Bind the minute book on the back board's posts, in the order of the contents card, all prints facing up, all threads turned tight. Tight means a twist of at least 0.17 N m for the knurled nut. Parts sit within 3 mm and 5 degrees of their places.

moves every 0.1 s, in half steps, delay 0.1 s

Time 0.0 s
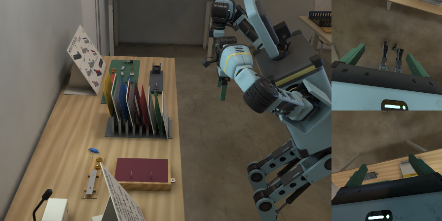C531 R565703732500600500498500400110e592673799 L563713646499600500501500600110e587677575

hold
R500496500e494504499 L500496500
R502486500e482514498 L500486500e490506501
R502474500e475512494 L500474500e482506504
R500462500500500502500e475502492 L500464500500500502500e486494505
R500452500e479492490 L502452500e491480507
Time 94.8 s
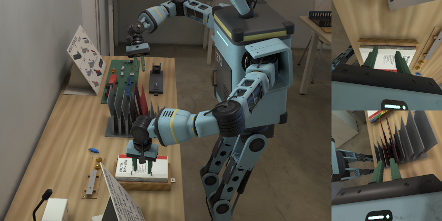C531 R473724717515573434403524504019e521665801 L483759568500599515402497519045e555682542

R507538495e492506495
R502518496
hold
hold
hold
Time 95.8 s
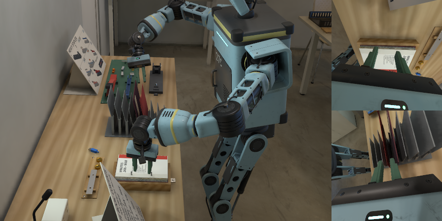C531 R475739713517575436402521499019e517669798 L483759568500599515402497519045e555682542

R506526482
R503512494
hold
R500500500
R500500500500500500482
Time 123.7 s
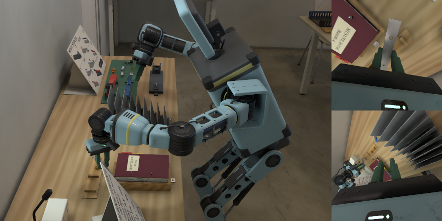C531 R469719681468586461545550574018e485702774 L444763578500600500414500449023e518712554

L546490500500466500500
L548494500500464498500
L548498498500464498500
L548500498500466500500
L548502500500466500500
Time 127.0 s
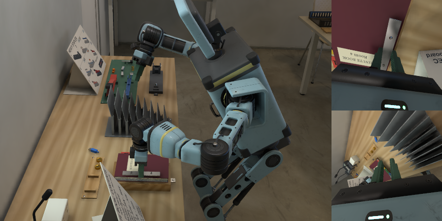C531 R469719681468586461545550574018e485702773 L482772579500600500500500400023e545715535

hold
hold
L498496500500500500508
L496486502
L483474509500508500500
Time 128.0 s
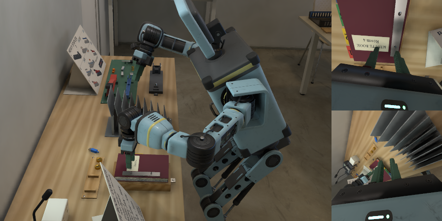C531 R469719681468586461545550574018e485702773 L468764586500600500480500402040e534714541

L422500541500530500500
L422504543500528502500
L422514543500528502500
L422522541500530502500
L428536538500530502500
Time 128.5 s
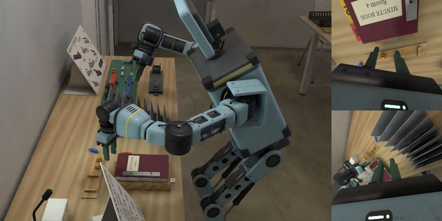C531 R469719681468586461545550574018e485702773 L447765598501600500454501411040e515713557

L439548533500528502500
L456552524500528502500
L475550514500530502500
L490538505500522502500
L496518500
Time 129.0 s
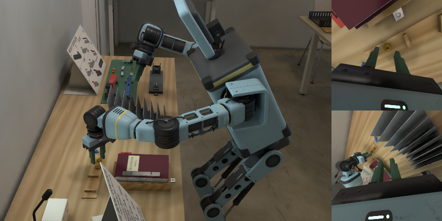C531 R469719681468586461545550574018e485702773 L434777605501600500431501427040e505718573

L498502500500502502500
L500500500
hold
L500506498
L500516498
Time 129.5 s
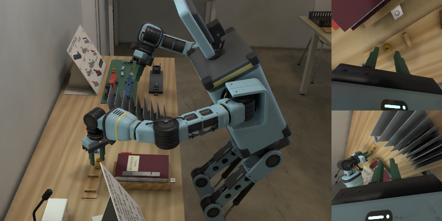C531 R469719681468586461545550574018e485702773 L434778605500600500430500429040e505719574

L498524498
L498524500
L500522500
L500520500
L500516500
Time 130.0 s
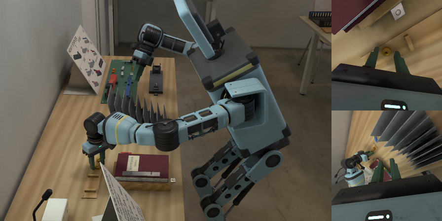C531 R469719681468586461545550574018e485702773 L434784605500600500430500429040e505722574

hold
hold
L500498500500500500460
hold
L500500500
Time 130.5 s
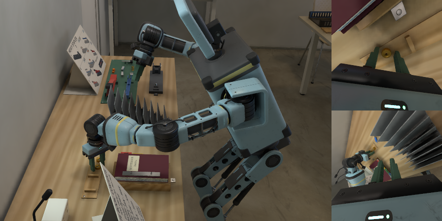C531 R469719681468586461545550574018e485702773 L434786605500600500430500429032e505723575

hold
L500498500
L500488500
L500472500500502500500
L504450498500510500500
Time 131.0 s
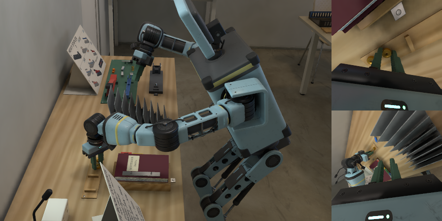C531 R469719681468586461545550574018e485702773 L434784605500600500430500429023e505722575

L515434493500520498500
L534426483500526500500
L555428473500526500500
L571440464500526498500
L582456457500526498500
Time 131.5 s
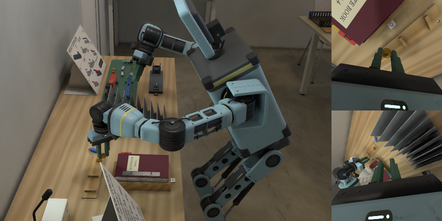C531 R469719681468586461545550574018e485702773 L441768601499600500418499443023e510714565

L590472454500526498500
L594482454500526498500
L594490454500524498500e578492433
L595498452502524498500e584492437
L595504452502526498500
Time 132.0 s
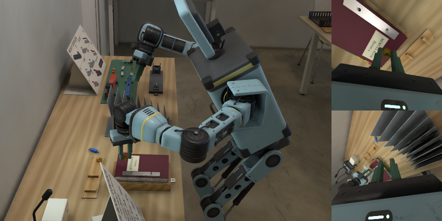C531 R469719681468586461545550574018e485702774 L468760588499600500406499466023e529711544

L594510454500526498500
L582514459500526498500
L567518468500526498500
L546520478500526500500
L527518486500524500500
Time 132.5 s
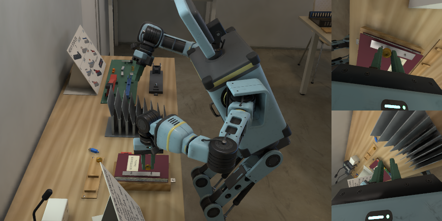C531 R469719681468586461545550574018e485702774 L489763577500600500400500490023e551711532

L513510493500514498500
hold
L500500500
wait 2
L500502504
L499504508
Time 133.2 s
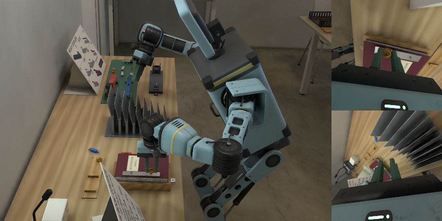C531 R469719681468586461545550574018e485702774 L492765575500600500400500499023e555712531

L499504512
L499504512
L499506510
L499508508
L500508504
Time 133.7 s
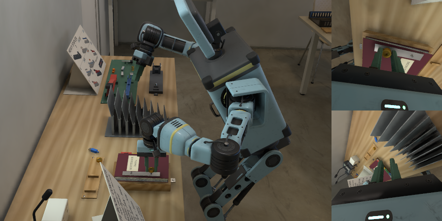C531 R469719681468586461545550574018e485702774 L492767578500600500400500499023e553713531

L500508502
L500510500
L500512500
L500512500
L500496500
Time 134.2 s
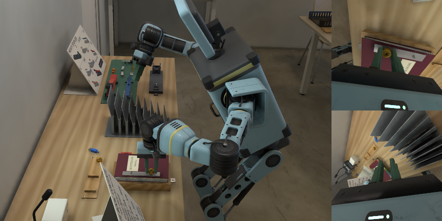C531 R469719681468586461545550574018e485702774 L492769579500600500400500499023e553714531

hold
hold
L500496500
hold
hold
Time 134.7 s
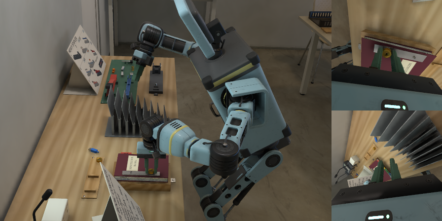C531 R469719681468586461545550574018e485702774 L491769579500600500400500499023e553713531

L500502500500488500500
L500504500500458500500
L500504500500432500500
L500504500498422500500
L500504500498420500500
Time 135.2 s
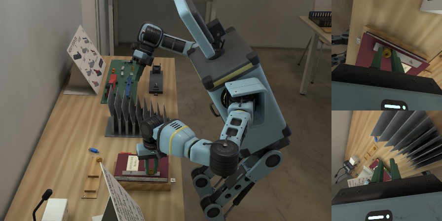C531 R469719681468586461545550574018e485702774 L491769579500600500403500478023e553714531

L500506500500420500500
L500508500500422500500
L500508500500444500500
hold
L500508500500496498500
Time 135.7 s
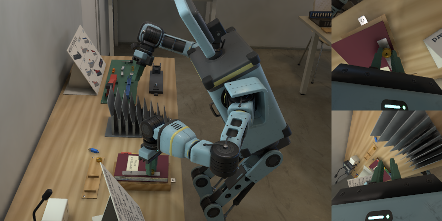C531 R469719681468586461545550574018e485702774 L492769579499600500443500418023e553715531

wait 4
L500506500
hold
L502506500
hold
L500506498
hold
L498506498
hold
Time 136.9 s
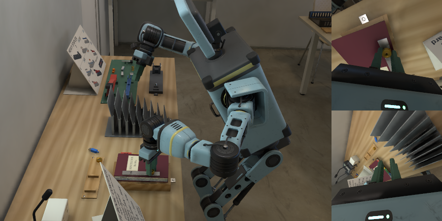C531 R469719681468586461545550574018e485702774 L492769579500600500447500415023e553715532

L498506500
L498506502
hold
L498506504
L500506504
L502504504
hold
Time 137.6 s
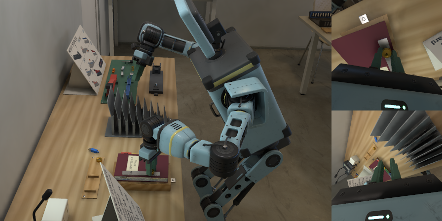C531 R469719681468586461545550574018e485702773 L492769579500600500447500415023e553715532

L502506504
L504506504
L504506502
L504506500
L504506498
L504506496
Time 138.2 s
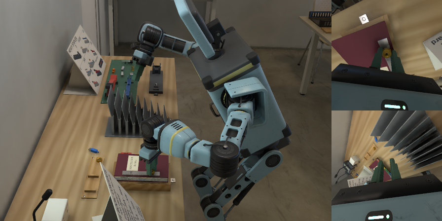C531 R469719681468586461545550574018e485702774 L492769579499600500447499415023e553715531

L502506496
L501506494
hold
L499506494
L497506494
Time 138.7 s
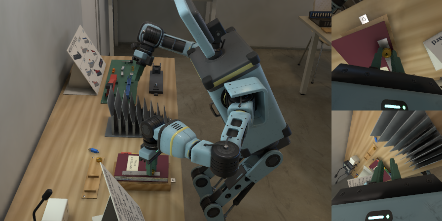C531 R469719681468586461545550574018e485702774 L492769579500600501447500415023e554715531

hold
L495506493
L492506495
L492506497
L494506499
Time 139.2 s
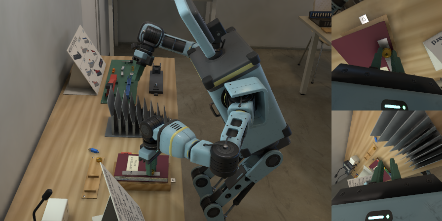C531 R469719681468586461545550574018e485702774 L492769579501600501447501415023e553715532

L496506502
L498506502
L502504502
L502504502500500500500
L504504500
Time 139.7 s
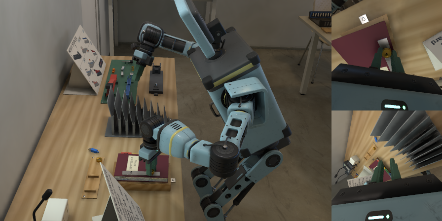C531 R469719681468586461545550574018e485702773 L492769579500600500447500415023e553715532

L504506500
hold
hold
L504506502500500498500
L504506504
hold
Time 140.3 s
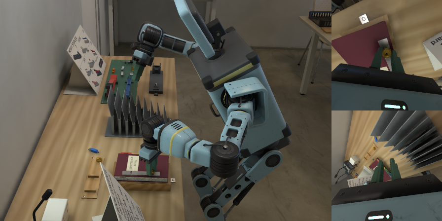C531 R469719681468586461545550574018e485702774 L492769579499600499448499415023e553715531

L505506507502502498500
L507506507
L507506507
L504502502
L502502502
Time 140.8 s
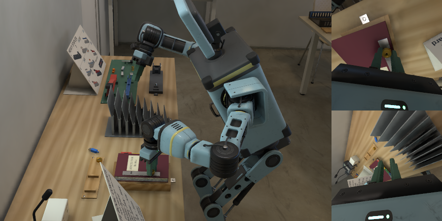C531 R468719681468586461545550574018e485702774 L492770579499600499448499414023e553716531

L502504500
L502506500500500500500
L502508500
L500508500
hold
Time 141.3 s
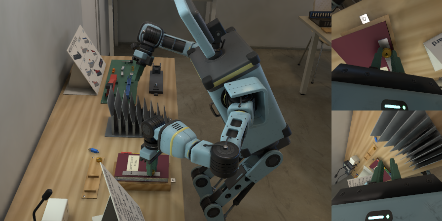C531 R469719681468586461545550574018e485702774 L492770579499600500449499414023e553716531

hold
L500506500
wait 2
L500504500
L502504502
L502506500
L502506498
L500504498
hold
L498506498
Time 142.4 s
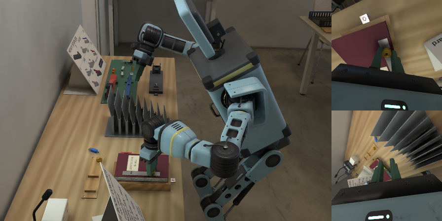C531 R469719681468586461545550574018e485702774 L492770579499600500449500414023e553716531

L498506500
hold
L500506502
L500504504
hold
L502506504
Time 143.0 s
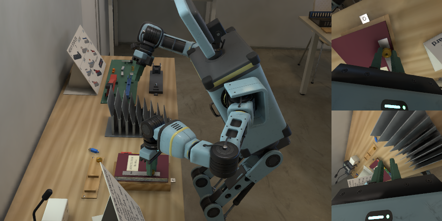C531 R469719681468586461545550574018e485702773 L492770579499600499449499414023e553716532

L504506504
L506504505
hold
L506506503
hold
L508506501
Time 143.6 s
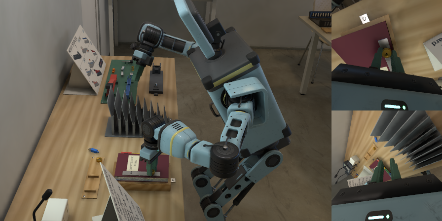C531 R469719681468586461545550574018e485702774 L492770579499600499449499414023e554716531

L508506499
L506506499
L506506497
L505506494
hold
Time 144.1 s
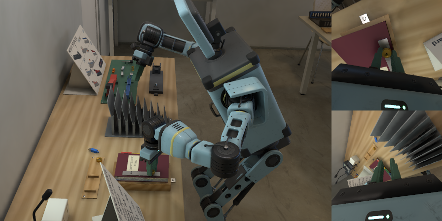C531 R469719681468586461545550574018e485702774 L492770579498600500449499414023e554716531

L503506494
L501506494
hold
L498506496
L496506496
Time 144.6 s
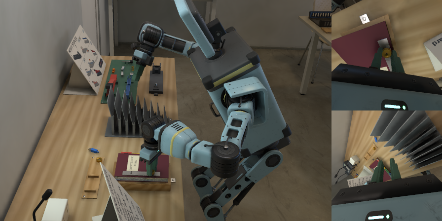C531 R469719681468586461545550574018e485702774 L492770579499600501448500414023e554716531

L496506498
hold
L496506502
L496506504
hold
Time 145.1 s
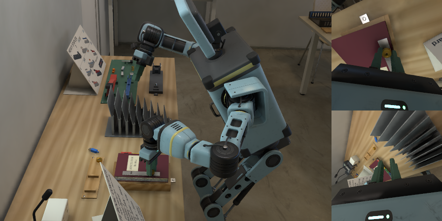C531 R469719681468586461545550574018e485702773 L492770579500600500449500414023e553716532

L495504506
L497504508
L499504508
L503504508
L504504504
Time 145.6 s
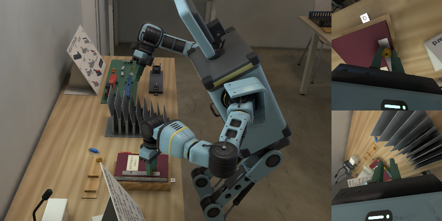C531 R469719681468586461545550574018e485702773 L492770580500600499449499414023e552716532

L506504503
L506506501
L508506499
L508506497
L510506495
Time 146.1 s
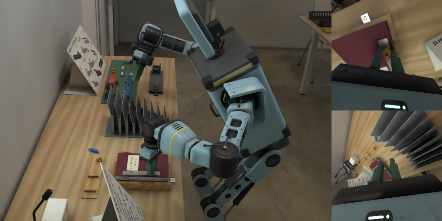C531 R468719681468586461545550574018e485702774 L492770580498600500449499414023e553716532

L513506493
hold
L509506493
L506508495
L502508496
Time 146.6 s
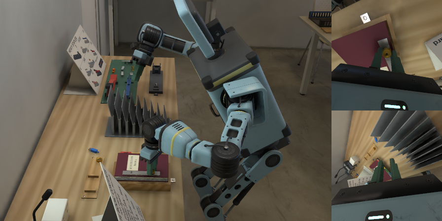C531 R468719682468586461545550574018e485702774 L492770580498600501448499414023e554716531

L500508498
L498508500
L498506500
hold
L498506502
